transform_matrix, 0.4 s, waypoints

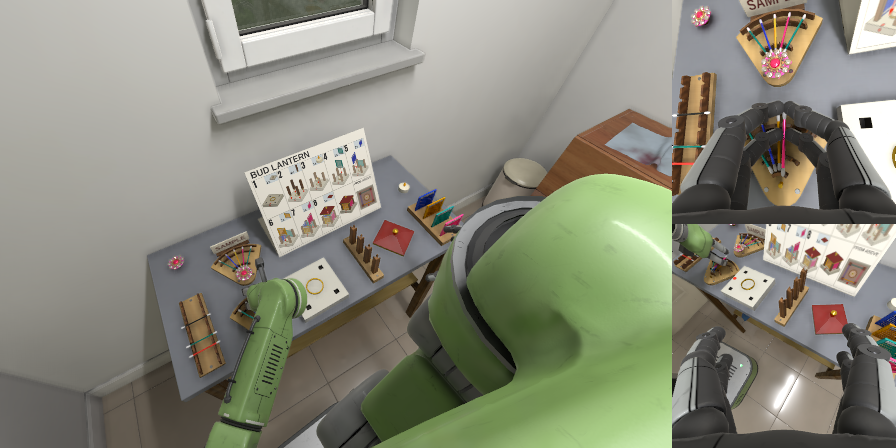R 253 -457 211, 63 35 -70, 48 -88 -1, 126, tips 18 -74 147, 18 74 147, -18 74 147, -18 -74 147. L 497 -67 55, 58 10 -81, -12 -97 -21, 0, tips 18 6 146, 18 -7 146, -18 -7 147, -18 8 147. Base. Camera 93 -44 811, 51 -34 -79, -56 -83 0
right matrix: 0.612 0.479 0.629 0.253 0.329 -0.878 0.349 -0.457 0.719 -0.007 -0.695 0.211; gripper: 0.126; thumb: 0.018 -0.074 0.147; index: 0.018 0.074 0.147; middle: -0.018 0.074 0.147; ring: -0.018 -0.074 0.147
left matrix: 0.803 -0.123 0.584 0.497 -0.222 -0.970 0.101 -0.067 0.554 -0.211 -0.806 0.055; gripper: 0.000; thumb: 0.018 0.006 0.146; index: 0.018 -0.007 0.146; middle: -0.018 -0.007 0.147; ring: -0.018 0.008 0.147
base: 0.000 0.000 0.000

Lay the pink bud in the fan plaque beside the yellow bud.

right matrix: 0.612 0.479 0.629 0.254 0.329 -0.878 0.348 -0.457 0.719 -0.005 -0.695 0.211
left matrix: 0.751 -0.314 0.580 0.492 -0.385 -0.923 -0.002 -0.076 0.536 -0.222 -0.814 0.046; thumb: 0.018 0.003 0.145; index: 0.018 -0.003 0.145; middle: -0.018 -0.001 0.144; ring: -0.018 0.003 0.144
